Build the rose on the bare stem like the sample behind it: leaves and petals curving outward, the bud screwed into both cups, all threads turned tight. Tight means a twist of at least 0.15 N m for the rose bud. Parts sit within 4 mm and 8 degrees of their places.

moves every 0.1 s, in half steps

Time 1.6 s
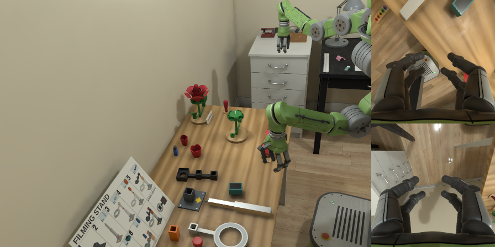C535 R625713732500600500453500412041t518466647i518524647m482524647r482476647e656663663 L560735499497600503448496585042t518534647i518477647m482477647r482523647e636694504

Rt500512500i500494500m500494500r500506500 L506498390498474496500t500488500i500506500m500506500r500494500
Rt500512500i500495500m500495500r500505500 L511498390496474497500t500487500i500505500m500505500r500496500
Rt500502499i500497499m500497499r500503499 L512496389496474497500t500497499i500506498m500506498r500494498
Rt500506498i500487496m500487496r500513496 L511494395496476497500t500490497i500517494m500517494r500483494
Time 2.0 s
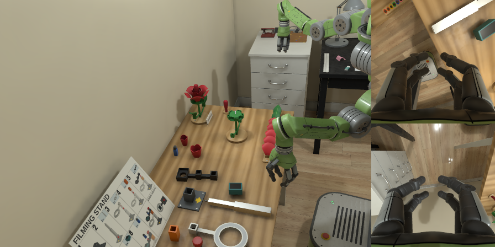C535 R625713732500600500453500412024t518477646i518517646m482517646r482483646e656663663 L561734477498600502433497574022t518522646i518485646m482485646r482515646e633693501

Rt500503500i500499500m500499500r500501500 L511496403496480497500t500495500i500499500m500499500r500499500
L510496424496484497500t500493498i500505498m500505498r500495498
Rt500503501 L506498448496488497500t500500501i500492503m500492503r500508503
Rt500505498i500494497m500494497r500506497 L504498471497494499500
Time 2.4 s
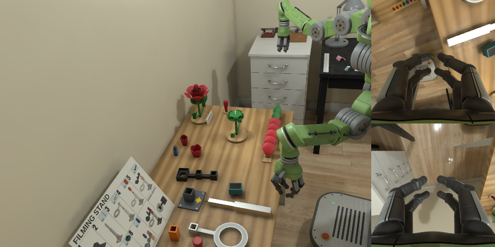C535 R625713732500600500453500412018t518482647i518516646m482516646r482484646e656663663 L563734463500600500425500566013t518516646i518487645m482487645r482513645e629691497

Rt500502500i500501500m500501500r500499500
hold
Li500499500m500499500
Lr500501500
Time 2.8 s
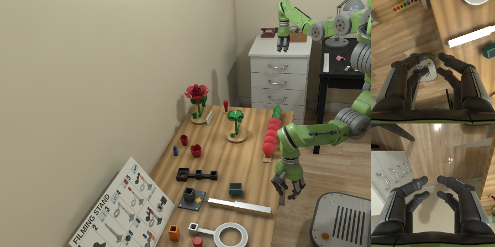C535 R625713732500600500453500412017t518483647i518516646m482516646r482484646e656663663 L563734462500600500425500566018t518517646i518483647m482483647r482517647e629691497

hold
L501500497
R504496494
hold
L501500497
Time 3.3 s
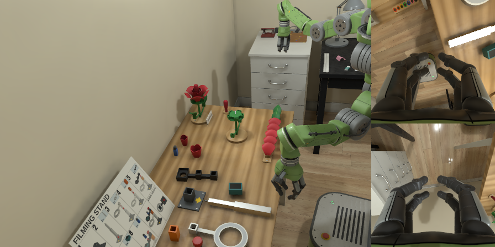C535 R625713732500600500453500412017t518483647i518516646m482516646r482484646e656664663 L563734462500600500425500566018t518517646i518483647m482483647r482517647e629691497

R501496497
hold
R501496497
R501488497e500492500 L501490497e500492500
R503474496e500480500 L501476497e500478500
R503458496e498466501 L503460496e497464499
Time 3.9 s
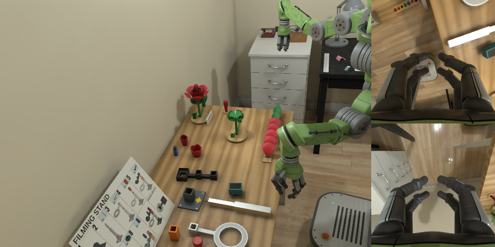C535 R625710732500600500453500412017t518483647i518516646m482516646r482484646e656662663 L563731462500600500425500566018t518517646i518483647m482483647r482517647e628689497

R503450496e498460501 L503454496e497460499
R503458496e498462501 L502460499e497464499
R501462497e499462498 L502464499e500464500
R501466497e500464500 L501466497e498466501
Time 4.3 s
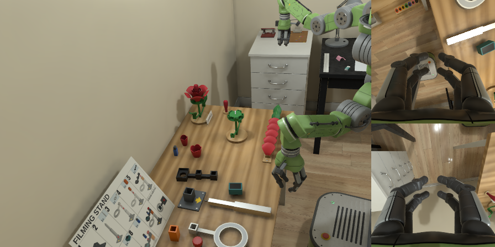C535 R625701732500600500453500412017t518483647i518516646m482516646r482484646e656654663 L563723462500600500425500566018t518517646i518483647m482483647r482517647e628681497

R501466497e500466500 L501468497e497468499
R503466496e500468500 L501468497e497468499
R501466497e499466498 L501470497e500468500
R501466497e499464498 L502468499e500468500
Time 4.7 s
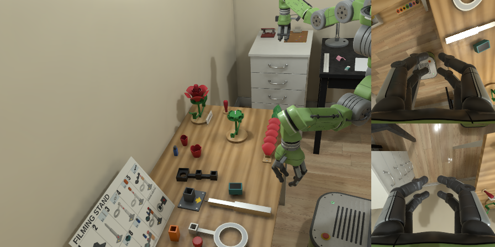C535 R625694732500600500453500412017t518483647i518516646m482516646r482484646e656647663 L563716462500600500425500566018t518517646i518483647m482483647r482517647e628674497

R502466495e499466498 L502468499e498468501
R503472496e499468498 L501474497e500470500
Re499480498 Le500484500
hold
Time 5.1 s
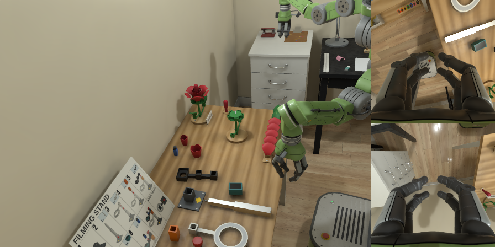C535 R625690732500600500453500412017t518483647i518516646m482516646r482484646e656641663 L563711462500600500425500566018t518517646i518483647m482483647r482517647e629669497

hold
hold
hold
B501500501
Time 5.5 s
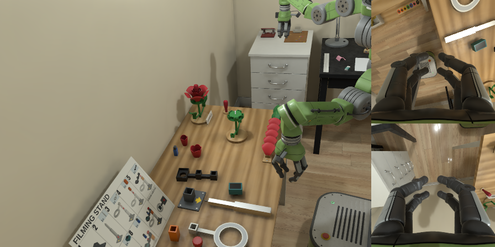C535 R625690732500600500453500412017t518483647i518516646m482516646r482484646e656642663 L563711462500600500425500566018t518517646i518483647m482483647r482517647e629669497

B506503506
B515507513
B525511522
B534515530
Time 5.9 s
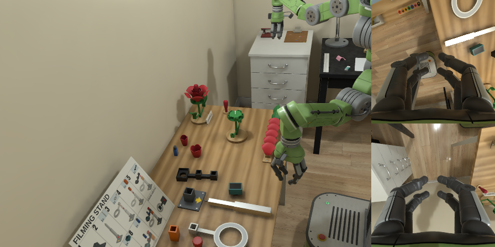C535 R609689730499600500457500410017t518483647i518516646m482516646r482484646e646641662 L560710457499600500422500563018t518517646i518483647m482483647r482517647e624669495

B541519537
B547522541
B550524544
B552525546
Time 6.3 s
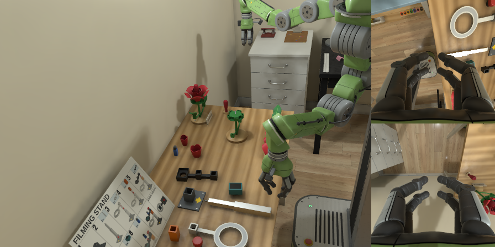C535 R562690720500600500469500405017t518483647i518516646m482516646r482484646e611641658 L547711443500600500415500553018t518517646i518483647m482483647r482517647e608669489

B551525546
B549523544
B545521541
R505496497 B539518536
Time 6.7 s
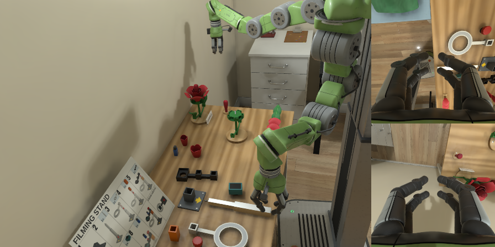C535 R518690703500600500481500402017t518483647i518516646m482516646r482484646e573642648 L538711427500600500409500541018t518517646i518483647m482483647r482517647e593669481

B532515529
B523511521
B514506512
hold
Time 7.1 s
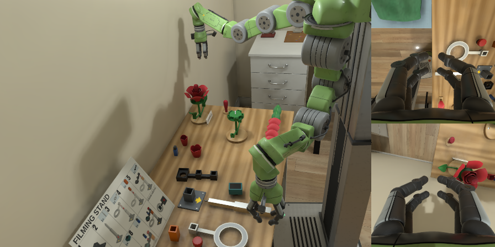C535 R500690694501600500486500401017t518483647i518516646m482516646r482484646e555642641 L534712419500600500407500537018t518517646i518483647m482483647r482517647e585669476

hold
hold
hold
hold
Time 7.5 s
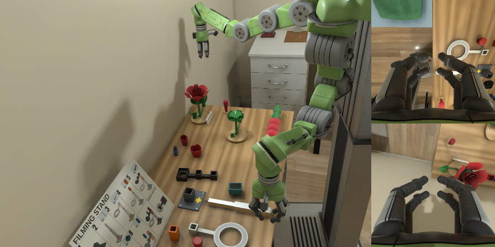C535 R502690695500600500486500401017t518483647i518516646m482516646r482484646e555642641 L536711421500600500407500537018t518517646i518483647m482483647r482517647e585669476

hold
hold
hold
hold
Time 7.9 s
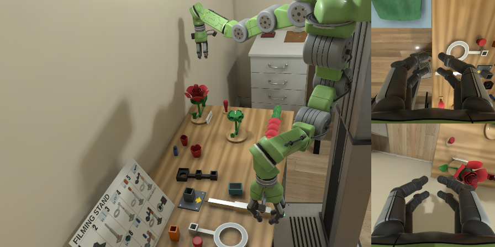C535 R501690695500600500486500401017t518483647i518516646m482516646r482484646e554642641 L535711420500600500407500537018t518517646i518483647m482483647r482517647e585669475

hold
hold
hold
hold
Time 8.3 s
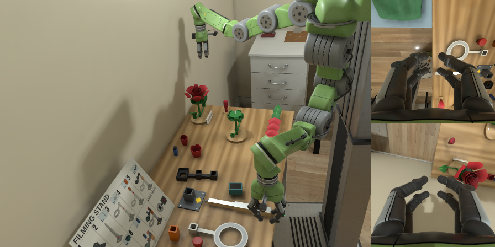C535 R501690695500600500486500401017t518483647i518516646m482516646r482484646e554642641 L535711420500600500407500537018t518517646i518483647m482483647r482517647e585669475

hold
hold
Re498498500
Re498498500
